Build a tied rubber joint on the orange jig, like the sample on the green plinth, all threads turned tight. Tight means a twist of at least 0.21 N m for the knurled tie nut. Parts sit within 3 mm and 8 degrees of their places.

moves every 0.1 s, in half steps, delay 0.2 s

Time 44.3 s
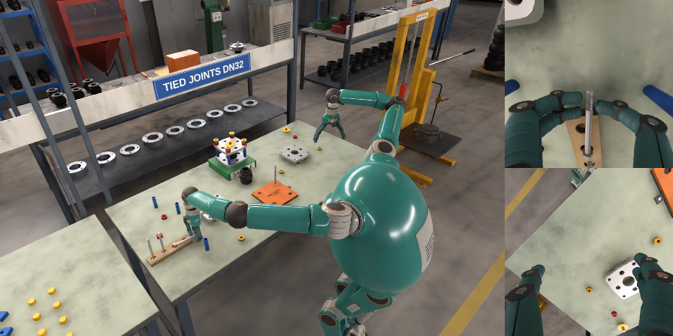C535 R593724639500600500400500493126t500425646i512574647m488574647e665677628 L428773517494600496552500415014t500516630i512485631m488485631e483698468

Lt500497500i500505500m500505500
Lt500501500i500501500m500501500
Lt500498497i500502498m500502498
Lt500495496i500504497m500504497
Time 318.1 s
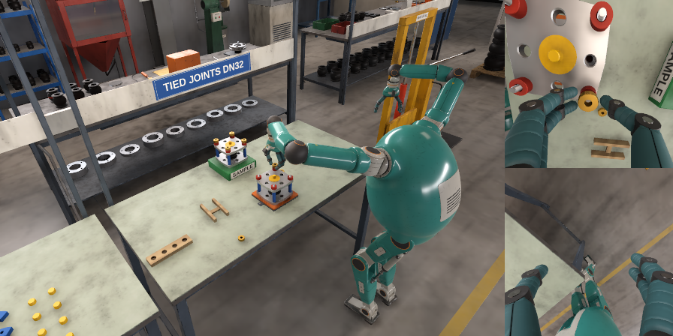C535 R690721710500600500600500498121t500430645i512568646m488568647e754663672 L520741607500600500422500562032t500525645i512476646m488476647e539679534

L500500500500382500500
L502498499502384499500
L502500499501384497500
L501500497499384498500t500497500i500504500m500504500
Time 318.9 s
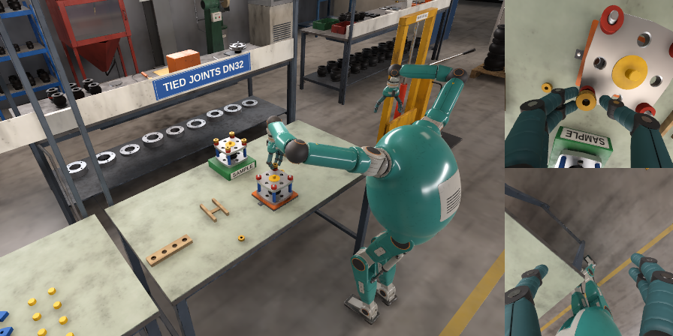C535 R690721710500600500600500498121t500430645i512568646m488568647e754663672 L520741606500600500451500413028t500523645i512478647m488478647e539677534

L497500499500540500500t500488495i500510496m500510496
L497500499500590500500t500480490i500517493m500518493
L498500501501612502500t500479490i500518493m500518493
L498498501501616502500t500479490i500519493m500518493
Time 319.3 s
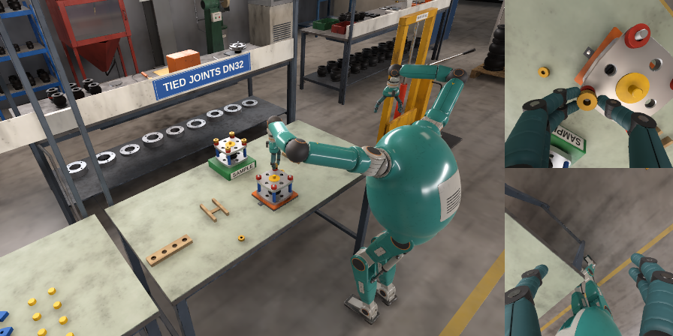C535 R690721710500600500600500498121t500430645i512568646m488568647e754663672 L520741606500600500467500406022t500519645i512480646m488480646e539677534

L500498500499616503500t500477489i500520492m500519492e499500503
L500498500498616501500
L500498500500616500500t500478489
L500498500500616500500
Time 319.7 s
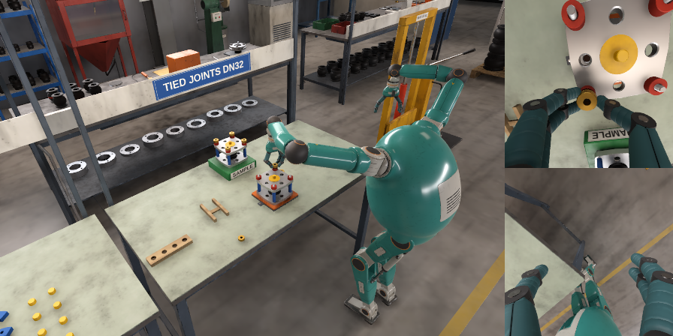C535 R690721710500600500600500498121t500430645i512568646m488568647e754663672 L520741606500600500408500462019t500518644i512481645m488482646e539678534

L500498500501616502500e501498502
L502498499501616502500
L502498499501616502500
L502498499499616503500
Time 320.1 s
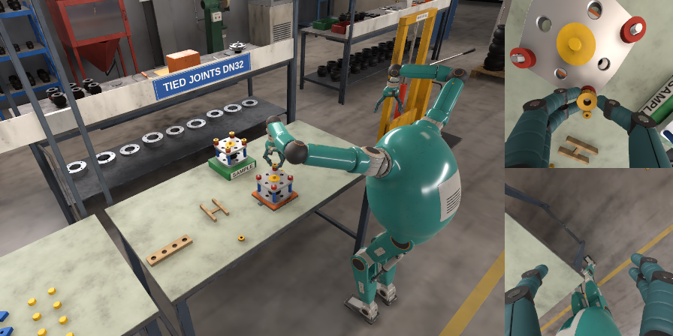C535 R690721710500600500600500498121t500430645i512568646m488568647e754663672 L520741607500600500411500545019t500518644i512481645m488482646e539678535

L502498499499616503500
L502498499500616500500
L501498497500618500500e500500500
L501498497501618502500
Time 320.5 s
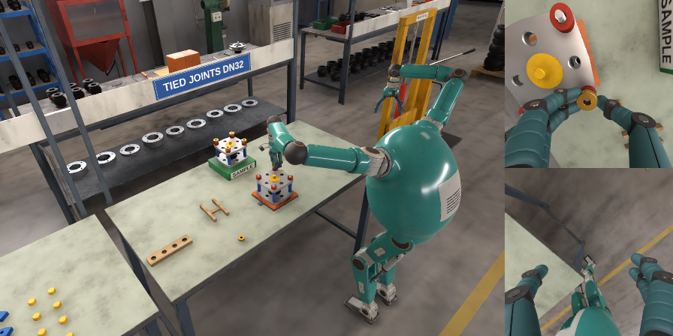C535 R690721710500600500600500498121t500430645i512568646m488568647e754663672 L520741607500600500476500597019t500518644i512481645m488482646e538680534

L501498497501616502500
L501498497501616502500
L499498498499616503500e500502500
L499498498498616501500
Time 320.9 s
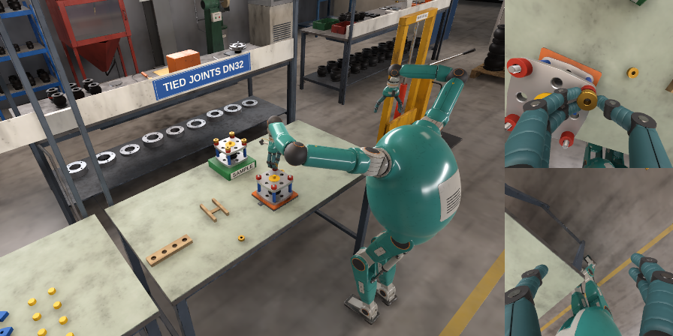C535 R690721710500600500600500498121t500430645i512568646m488568647e754663672 L521741607500600500558500581019t500518644i512481645m488482646e538680534

L501498497500616500500
L499498498500616500500e502502495
L498498497501616502500
L499498498501616502500t500479490m500518493
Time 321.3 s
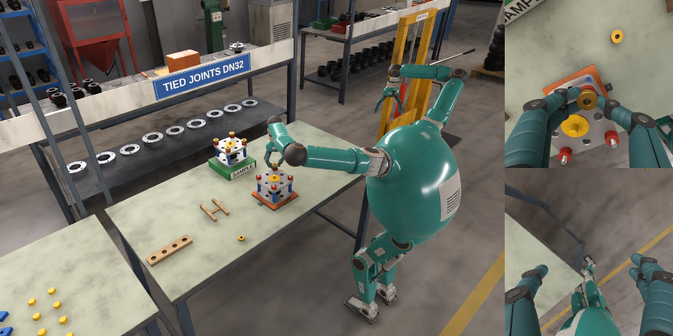C535 R690722710500600500600500498121t500430645i512568646m488568647e754663672 L521741607500600500600500509019t500518644i512481645m488482646e538681534

L499498498500616500500e502500499
L499498498500610500500
L499498498500568500500
L499498498500526500500
